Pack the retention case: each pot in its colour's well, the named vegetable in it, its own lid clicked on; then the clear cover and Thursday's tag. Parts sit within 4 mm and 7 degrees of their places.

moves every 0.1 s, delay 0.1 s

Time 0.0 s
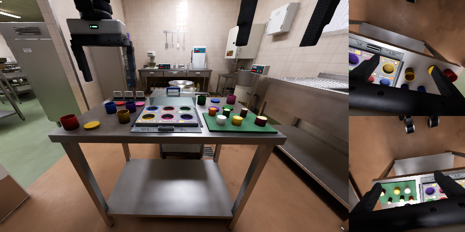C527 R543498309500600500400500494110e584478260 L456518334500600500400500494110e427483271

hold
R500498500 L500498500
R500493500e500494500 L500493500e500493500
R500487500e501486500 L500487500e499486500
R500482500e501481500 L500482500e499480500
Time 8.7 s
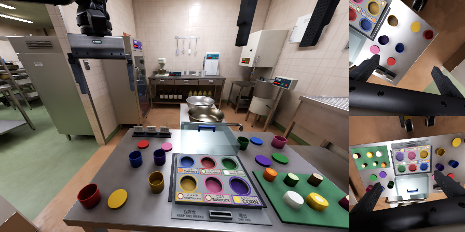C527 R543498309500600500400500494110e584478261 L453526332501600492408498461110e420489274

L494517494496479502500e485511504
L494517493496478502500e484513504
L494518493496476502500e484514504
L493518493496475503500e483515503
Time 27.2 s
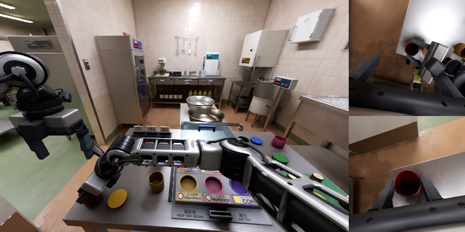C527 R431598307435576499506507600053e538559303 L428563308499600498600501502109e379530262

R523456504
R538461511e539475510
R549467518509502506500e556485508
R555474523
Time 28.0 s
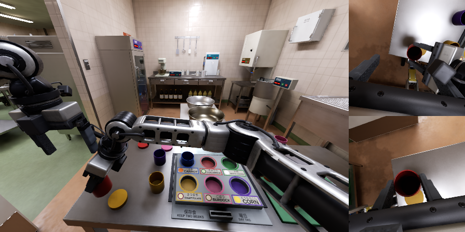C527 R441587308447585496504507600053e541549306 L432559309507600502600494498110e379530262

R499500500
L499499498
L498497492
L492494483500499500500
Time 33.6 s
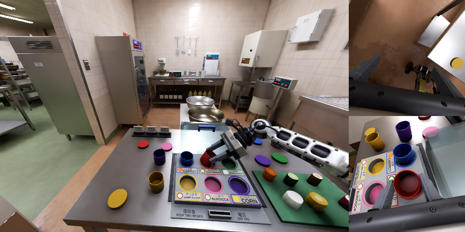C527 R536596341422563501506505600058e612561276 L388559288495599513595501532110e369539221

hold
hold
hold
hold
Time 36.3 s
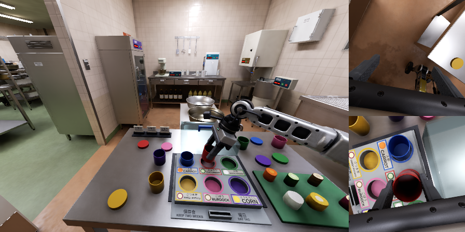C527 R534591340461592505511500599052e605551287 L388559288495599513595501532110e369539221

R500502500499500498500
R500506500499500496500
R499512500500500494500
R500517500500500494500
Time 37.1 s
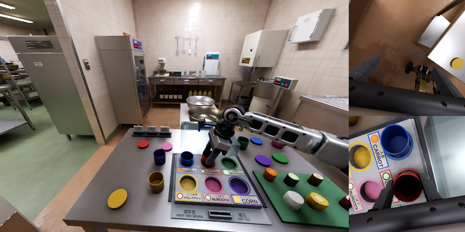C527 R534599340470595503511500599052e602553289 L388559288495599513595501532110e369539221

R500503500
hold
hold
hold
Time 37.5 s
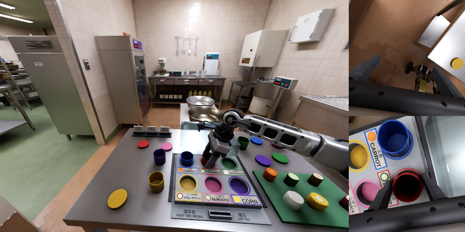C527 R534602340470595503511500599062e602554289 L388559288495599513595501532110e369539221

R500492500
R500483500
R501469501
R506461503500501500507e501482502
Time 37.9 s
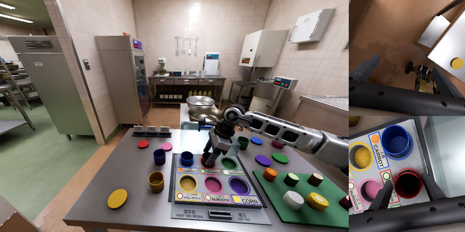C527 R534594340470595503511500599062e602551289 L388559288495599513595501532110e369539221

R522468512500506500500e506484497
R539482521500510499500e510488493 L500500500
R547493526500512499500
R549498527500512499500
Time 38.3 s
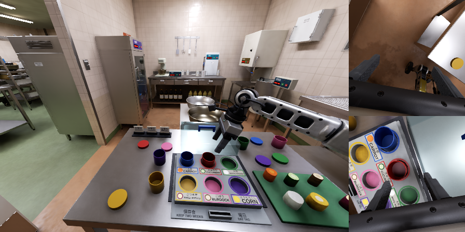C527 R546584347471595506521500598069e605545288 L388558288495599513595501532110e369538221

R549499527500512499500
R549500527500512499500
R549501527500512499500
R548502527500512499500
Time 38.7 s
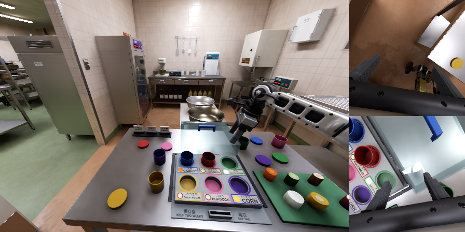C527 R568584359473596511539500592069e607544286 L388558288495599513595501532110e369539221

R545504525500512499500
R541508522500510499500
R528511516500507499500
R514511509500504499500
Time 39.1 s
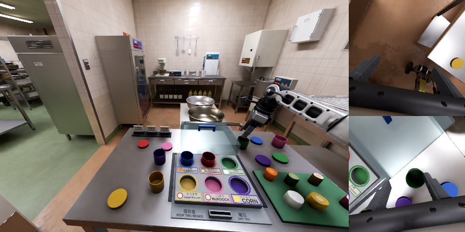C527 R587586369476596514553501585069e604543289 L388558288495599513595501532110e369539221

R504507504
R501503501
hold
hold
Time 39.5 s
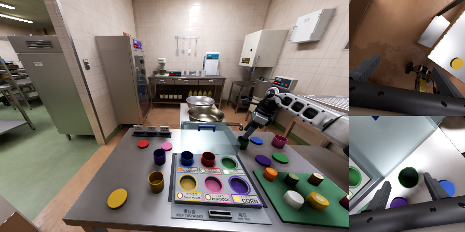C527 R589589370477596515555500583069e602544290 L388558288495599513595501532110e369539221

R500507501
R500515501501500500500
R500522501
R500524501
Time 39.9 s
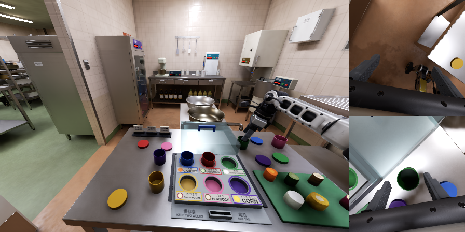C527 R589593370477596516555500583069e602545290 L388558288495599513595501532110e369539221

R500520501
R500513500
R500506500
R500503500
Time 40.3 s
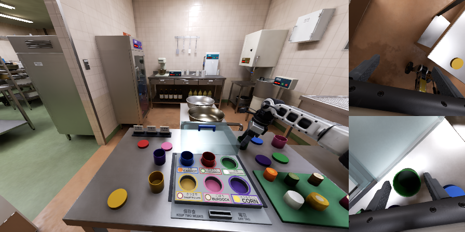C527 R589601371477596516555500583069e602549290 L388558288495599513595501532110e369539221

hold
hold
R500499500500500500479
hold
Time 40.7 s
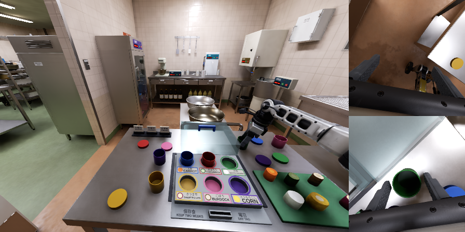C527 R589601371477596516555500583069e602549290 L388558288495599513595501532110e369539221

R500500500
hold
hold
R500500500500500500495
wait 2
R500493500
R500485500
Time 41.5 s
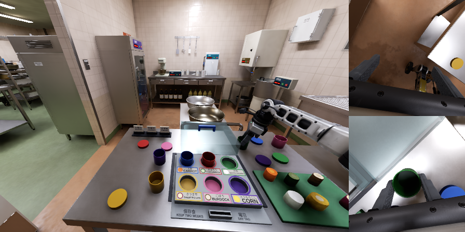C527 R589601371477596516555500583052e602549290 L388558288495599513595501532110e369539221

R500471500
R499460499
R495454495
R490455489
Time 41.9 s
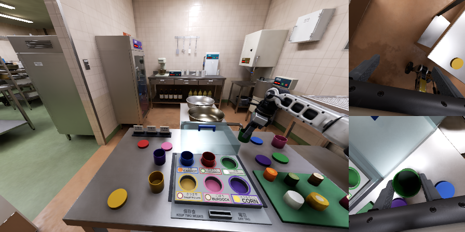C527 R588587370477596516555500583052e602544290 L388558288495599513595501532110e369539221

R480466478
R470480468
R465492463
R463499462
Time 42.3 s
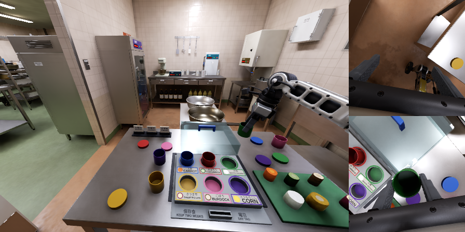C527 R576574358478596516555499583052e610541283 L388558288495599513595501532110e369539221

R462505463
R464510464e510503487
R470520470e508505489
R478529477e507507490
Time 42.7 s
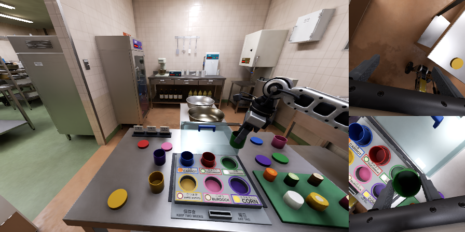C527 R563577344478596516555499583052e614542278 L388559288495599513595501532110e369539221

R487527487
R495518495
R499509499
hold
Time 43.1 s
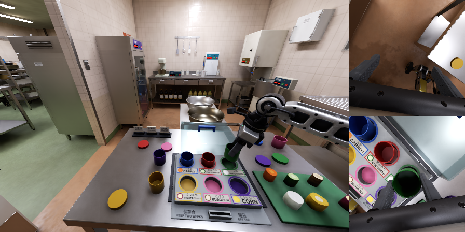C527 R558587339477596516555500583052e616545276 L388559288495599513595501532110e369539221

hold
hold
R500505500
R500511500
R501518500
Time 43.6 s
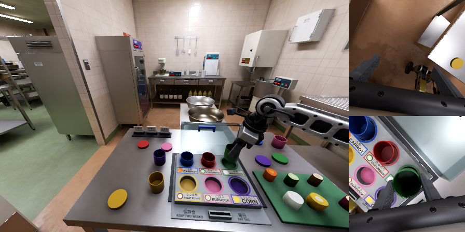C527 R558589339477596516555500583052e616546275 L388559288495599513595501532110e369539221

R501522500
R500520500
R500516501
R500511501
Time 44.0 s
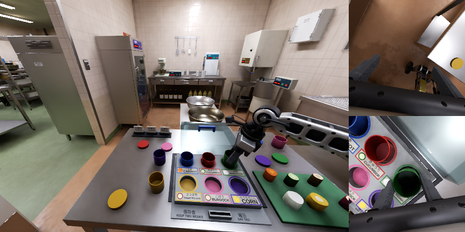C527 R558597339477596516555500583052e616549275 L388559288495599513595501532110e369539221

R500507500
R500503500
R500501500501500500510
R500501500
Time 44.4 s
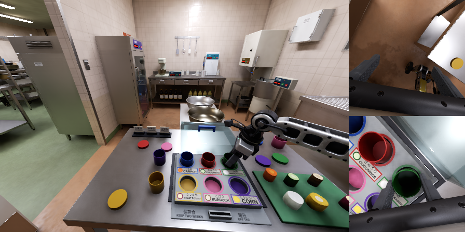C527 R558600339477596516555500583052e616549274 L388559288495599513595501532110e369539221

hold
hold
hold
hold
R500494500
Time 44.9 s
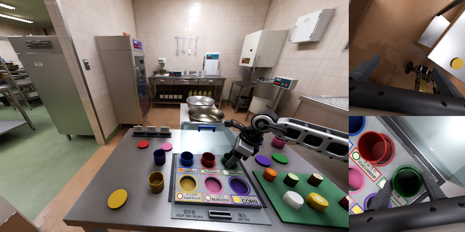C527 R558600339477596516555499583062e616549274 L388559288495599513595501532110e369539221

R500486500
R498474499
R493467498499500500507
R477473493499499499500
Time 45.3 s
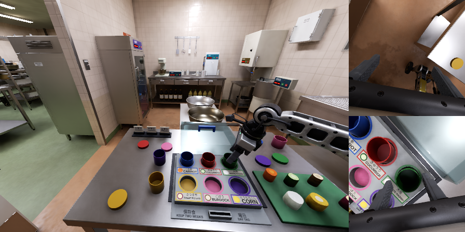C527 R557590339477596516555499583070e616547275 L388559288495599513595501532110e369539221

R461484489499499498500
R454492486498500498500
R453497486498500498500e478496525
R452500486498500498500
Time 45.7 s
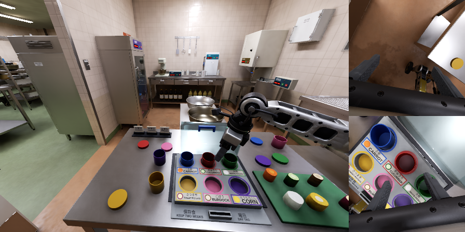C527 R538586333480597514555500584069e608545285 L388559288495599513595501532110e369539221

R452500486499500498500
R452501486499500498500
R452500486498500498500
R453500486498500498500
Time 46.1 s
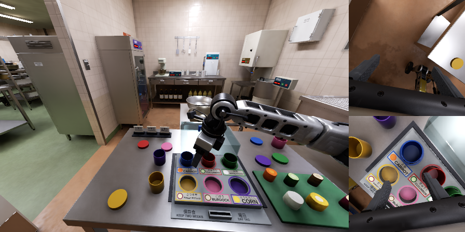C527 R517586327483598511555500584069e593545297 L388559288495599513595501532110e369539221

R453500486499500498500
R453501486499500498500
R453501486498500498500
R456503487498500498500
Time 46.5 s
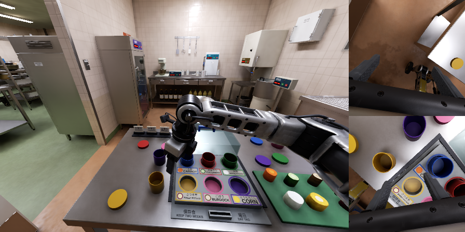C527 R496586321487599509555500584069e573544305 L388559288495599513595501532110e369539221

R462506488
R475508492
R487508496500500500500
R495505499
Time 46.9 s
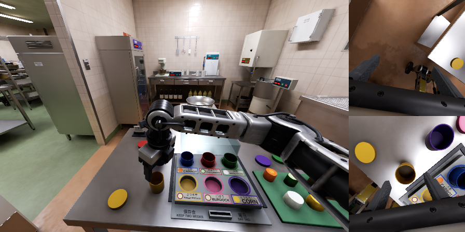C527 R484589318488599508555500584069e563544307 L388559288495599513595501532110e369539221

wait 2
R500500500
R500501500
R500508500
R500515500
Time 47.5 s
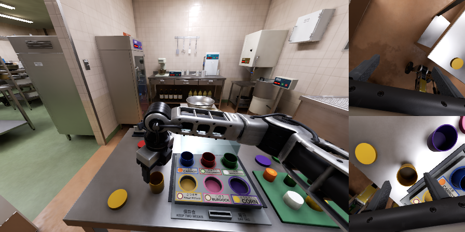C527 R484590317488599508555500584069e561545307 L388559288495599513595501532110e369539221

R500521500
R500525499499500500500
R500520499
R500512500
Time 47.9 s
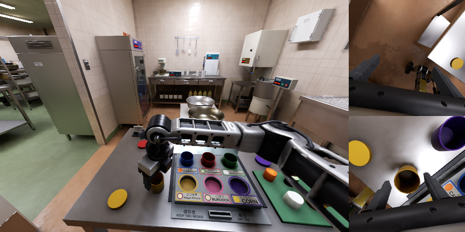C527 R483600317488599507555500584069e562549307 L388559288495599513595501532110e369539221

R500506500
R500503500
hold
hold
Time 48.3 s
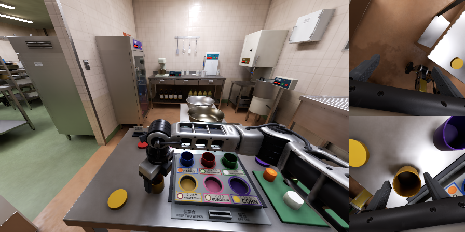C527 R484602317488599507555500584069e562551307 L388559288495599513595501532110e369539221

R500500500500500500478
hold
hold
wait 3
R500494500
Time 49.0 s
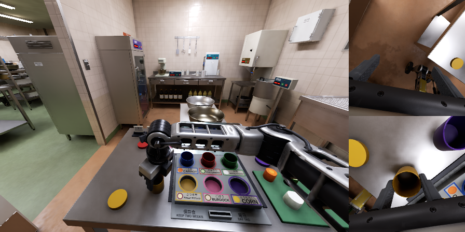C527 R484602317488599507555500584053e562551307 L388559288495599513595501532110e369539221

R502486500
R509475500
R519468500
R533473501
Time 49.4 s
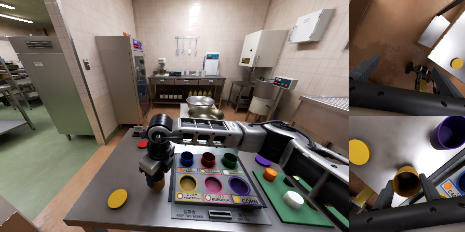C527 R485596317488599508555500584053e563548307 L388559288495599513595501532110e369539221

R544483501
R547491500
R543495500
R531500500
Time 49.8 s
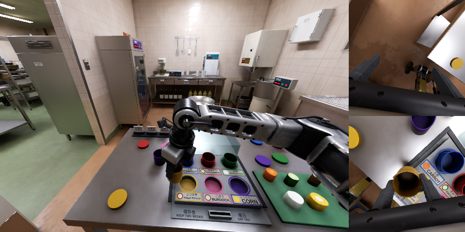C527 R505587317488599508555500584053e584545302 L388559288495599513595501532110e369539221

R518502500
R507502500
R502501500
hold
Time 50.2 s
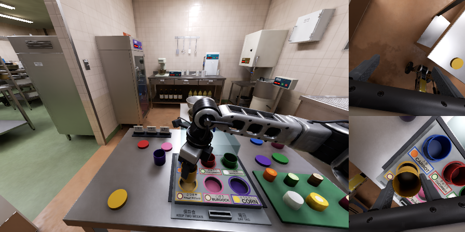C527 R512587317488599507555500584053e588545300 L388559288495599513595501532110e369539221

hold
R500506500
R500512500
R500518500
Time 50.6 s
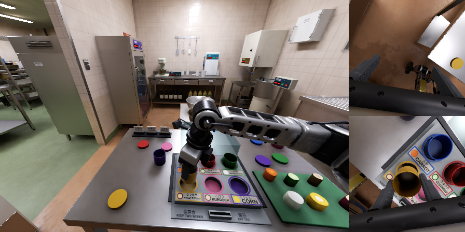C527 R512589317488599507555500584053e588545300 L388559288495599513595501532110e369539221

R500521500
R500520499
R500516500
R500511500
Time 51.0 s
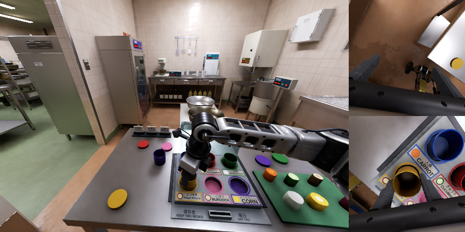C527 R512598317488599507555500584053e589550299 L388559288495599513595501532110e369539221

R500506500
R500503500
R500502500500500500510
hold
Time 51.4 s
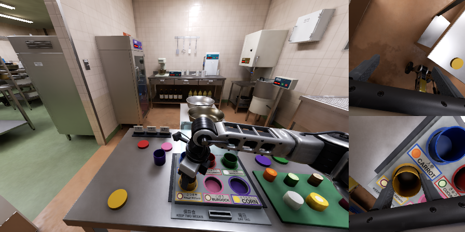C527 R512600317488599507555500584053e589551299 L388559288495599513595501532110e369539221

hold
hold
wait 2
R500493500
R501484500e501489501
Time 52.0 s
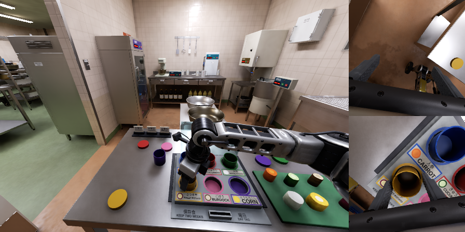C527 R512599317488599507555500584063e589551299 L388559288495599513595501532110e369539221

R502470501e501482502
R507462503500502501506
R524472511502505503500
R541487519503509504500
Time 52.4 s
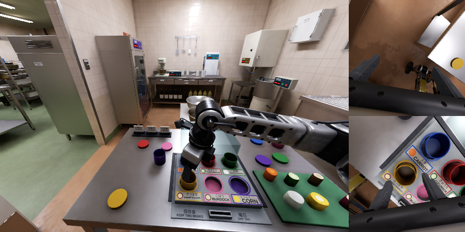C527 R517586319486599509558500582069e594544297 L388558288495599513595501532110e370539221

R550496522504510505500
R550500523504510505500
R550501523504511504500
R551501523505511504500
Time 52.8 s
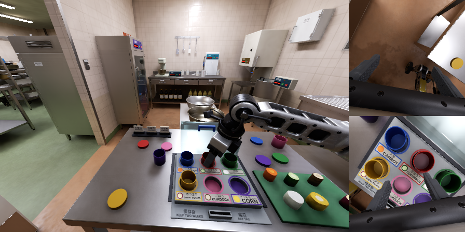C527 R539585329481597518570501571069e610545283 L388558288495599513595501532110e369539221

R551501523505511504500
R551500523505511504500
R550500523505510504500e517496473
R550501523505510503500e514495476
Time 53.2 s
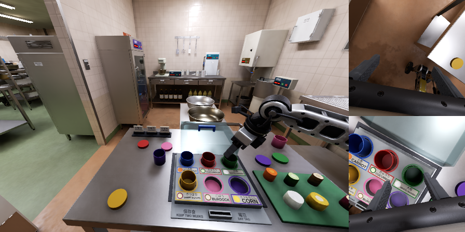C527 R559585338479594527580501560069e618545273 L388558288495599513595501532110e369539221

R551501523506511503500
R551500524506511503500
R551500523506511503500
R551500523506511503500
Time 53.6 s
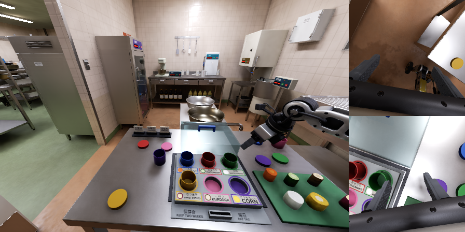C527 R581586348479590538588500547069e623544263 L388558288495599513595501532110e369539221

R551501523506511502500
R551501523506511502500
R551500523506510502500
R552500523507510501500
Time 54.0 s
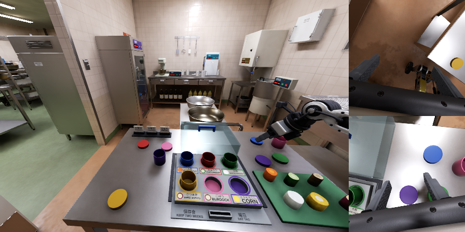C527 R607586359484585550595501530069e624545261 L388558288495599513595501532110e369539221

R551500523507511501500
R551500523507511501500
R549502522506510501500
R544504520505509500500
